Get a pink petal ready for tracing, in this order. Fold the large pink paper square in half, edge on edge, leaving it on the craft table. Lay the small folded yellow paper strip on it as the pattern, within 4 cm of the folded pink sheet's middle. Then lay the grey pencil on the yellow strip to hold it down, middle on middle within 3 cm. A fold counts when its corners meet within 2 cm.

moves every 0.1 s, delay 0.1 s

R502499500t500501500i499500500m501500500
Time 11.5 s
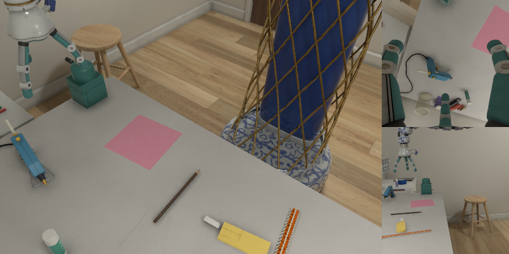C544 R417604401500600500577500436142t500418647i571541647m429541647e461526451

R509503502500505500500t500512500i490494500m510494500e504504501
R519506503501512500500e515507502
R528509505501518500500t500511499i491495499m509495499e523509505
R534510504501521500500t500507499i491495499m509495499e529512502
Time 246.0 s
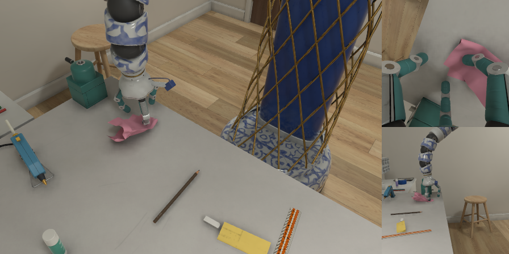C544 R465651421501598519440516422065t500459646i533522646m465521647e474534453

Ri510505502e509517504
Ri511506502e510517504
Re511517505
Ri511505502e511517503
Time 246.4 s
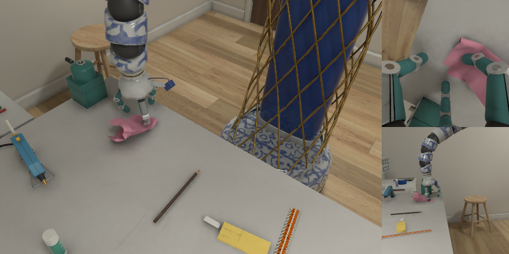C544 R464651421501598519439516422065t500459646i534521647m465521647e475538456

Ri512505502e512516503
Re513516502
Ri512506502
Re513514500
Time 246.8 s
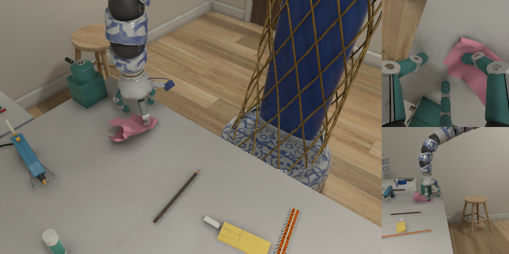C544 R464651421501598519439516422065t500459646i534521647m465521647e478541458

Ri513504502e514515499
Ri513504502e516516499
Re516515498
Ri513505502e516514497
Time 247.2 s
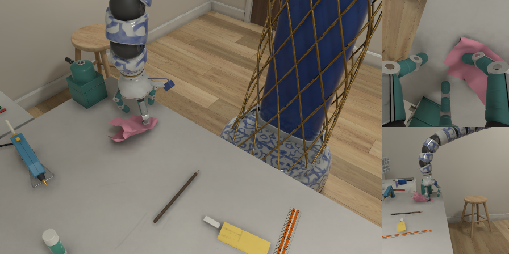C544 R464651421501598519439515422066t500459646i534520646m465521647e481544460

Re516513497
Ri513505502e517513496
Re517513495
Re519513494
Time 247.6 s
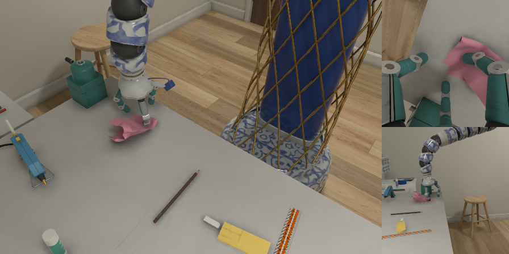C544 R464651421501598519439515422066t500459646i535520646m465521647e485547460

Re518512493
Re518512492
Re520511493
R503504501e519511492
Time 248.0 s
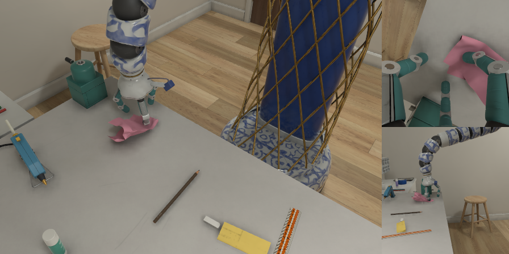C544 R464651421501598519439516422066t500459646i537520647m465521647e490550459

Re519511491
Re518511490
Ri511507502e517510491
Ri510507502e515509492
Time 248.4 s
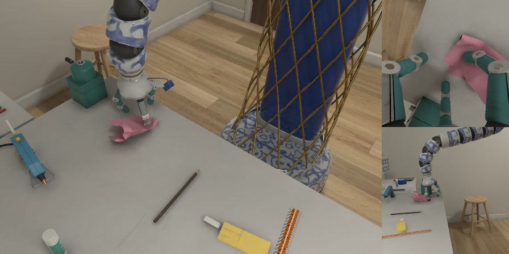C544 R464651421501598519439516422067t500459646i537520646m465521647e496553457

Re513509492
Ri510507502e512509492
R503504502
Re510509494
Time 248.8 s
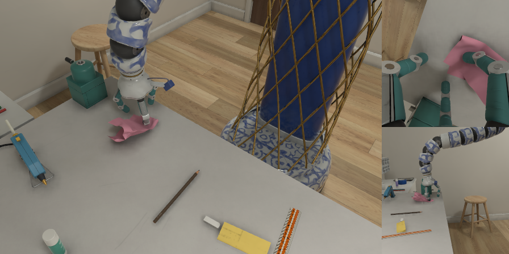C544 R464651421501598519439516422067t500459646i536520646m465521647e501555455

hold
Ri509506502e508509495
Re505508495
Ri507505502e505508496
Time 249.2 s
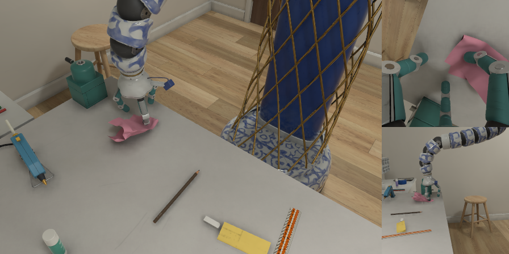C544 R464651421501598519439515422068t500459646i538522646m465521647e505557454

Re504509495
R502504499e504510495
R503504499i507504503e504510495
Re501510496
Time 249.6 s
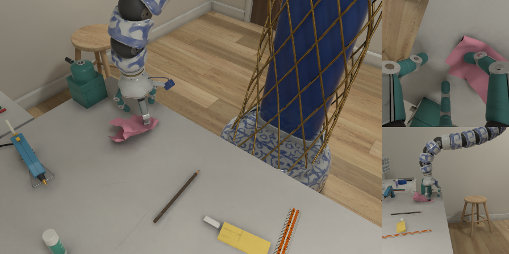C544 R465651421501598519439516422067t500459646i536522646m465521647e508560452

R502500499t500495500i512506502m495502500
R503493500500499501500i513507501
R504484499498501502500i514507501
R506475500494504505500
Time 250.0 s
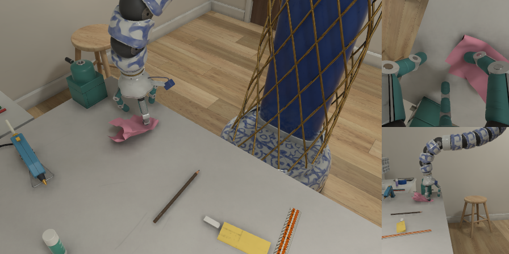C544 R465650421501598518439515422074t500455646i540523648m462522647e509560452

R507468501492507507500i498499499e545496498
R508470499491509510500i492496499e548497499
R504473492492510512500i491495499e543499499
R503478486492511514500e538498498
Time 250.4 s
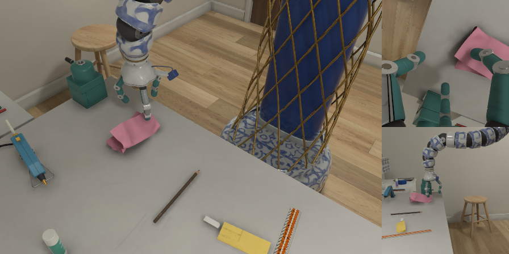C544 R466642421496599510434505425081t500454646i546526648m460523647e522559451

R501480482493511515500e535497497
R501484479493510514500e528498497
R497487477494510512500e518498496
R496491476494510510500e509499495
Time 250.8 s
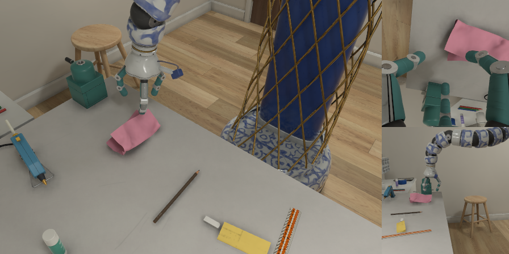C544 R466635415482598503426488434076t500454646i540523647m460523647e533558451

R496493475494510509500
R495495472495509509500
R494498469496509510500
R495501473498506509500
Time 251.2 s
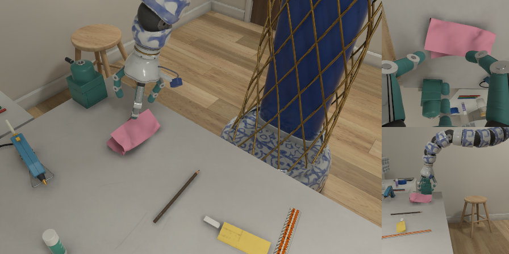C544 R464633407471596500421476444076t500454646i540523647m460523647e536558449

R498502483
hold
hold
hold
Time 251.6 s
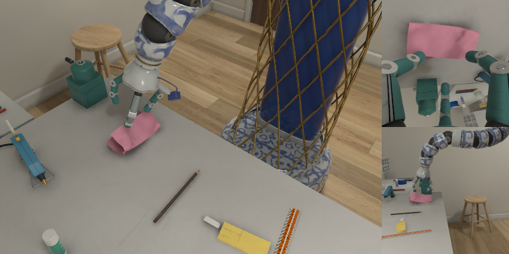C544 R462633400464593500420469449076t500454646i540523647m460523647e535560447

hold
hold
hold
R500499500
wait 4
R501498500
Re500501499
hold
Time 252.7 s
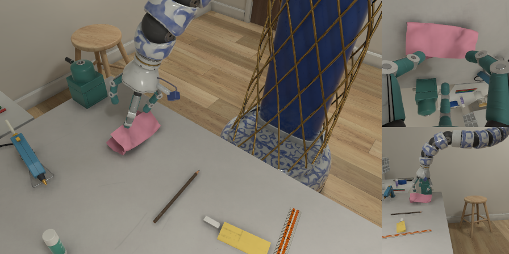C544 R462633400464593500420469449076t500454646i540523647m460523647e534560447

Re502505498
Re503506497
Re504508496
R501498500500501500500e504509495
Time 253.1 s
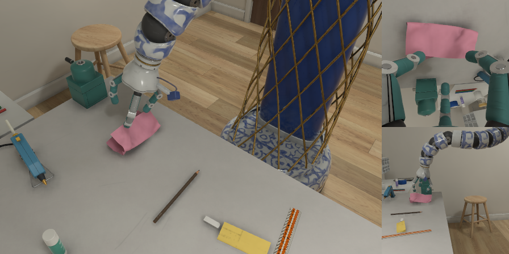C544 R462633400464593500420469448076t500454646i540523647m460523647e535561446

Re504511495
Re504511495
Re504511495
Re504510495
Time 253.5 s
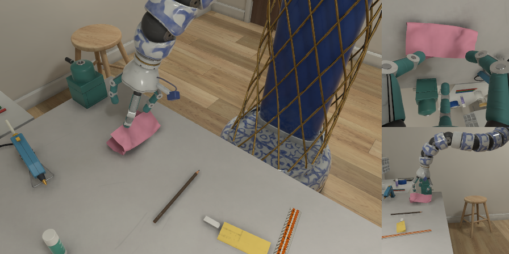C544 R462633400464593500420469449076t500454646i540523647m460523647e536564445

Re503509495
Re503509495
Re503509495
Re503509495
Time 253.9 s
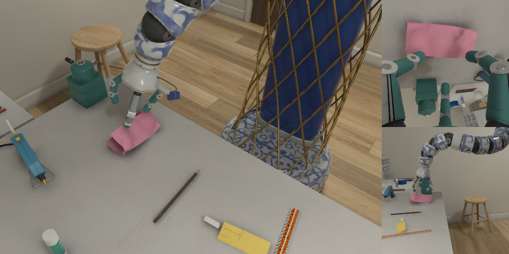C544 R462633400464593500420469449076t500454646i540523647m460523647e538567444

Re503509495
Re503509495
Re502509495
Re502509494
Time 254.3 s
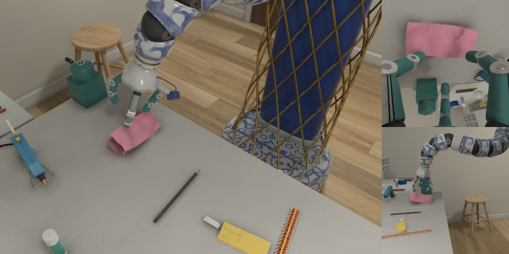C544 R462633400464593500420469449076t500454646i540523647m460523647e538570442

Re503511494
Re502513494
hold
R501499501e501509496
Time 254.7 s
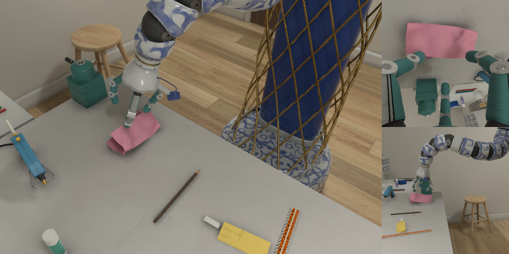C544 R462633400464593500420469449076t500454646i540523647m460523647e540575440

R501499500e500508496
R501500500
hold
hold
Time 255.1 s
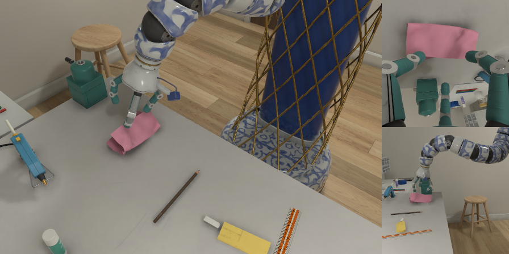C544 R462633400464593500420469449076t500454646i540523647m460523647e540576439

hold
hold
R502502498499493498500t500508500i493496499m507496500
R503503496497487496500t500512500i489494499m511494500
R504505494497482495500i489494500
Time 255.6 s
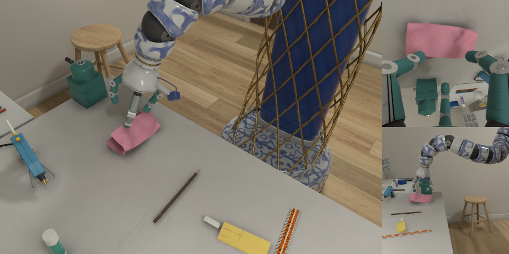C544 R462633400464593499420469448074t500455646i539523647m461522647e540576439

R505505493496480494500t500511500i490494500m511494500
R506505492496479494500t500511500i490494500m510494500
R506505493496479494500t500507498i491495497m510494497
R505506493497479494500t500503500i497498500m504498500
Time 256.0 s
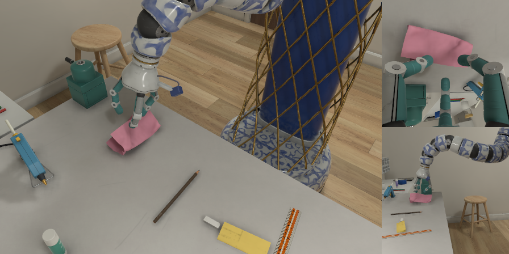C544 R463635397473595487433472431041t500472646i525514647m475514647e538574442

R505506493497479494500t500507498i490494496m510494496
R505506493498479494500t500518493i478487489m522487488
R504506493500479495500t500502500i496498499m504497499
R504505493501480495500t500510496i488493494m512493494
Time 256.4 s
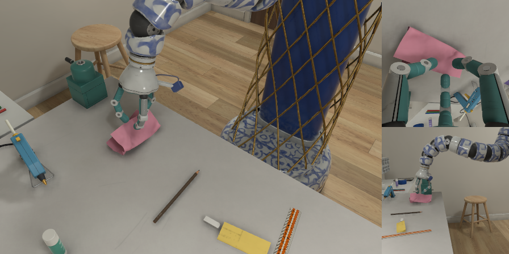C544 R465637395482596480447474420020t500480644i515509643m486508643e534574443

R504505493502480495500t500490505i513508507m486508507
R503505493502480495500
R503506494502480495500m487508506
R503506494502480495500
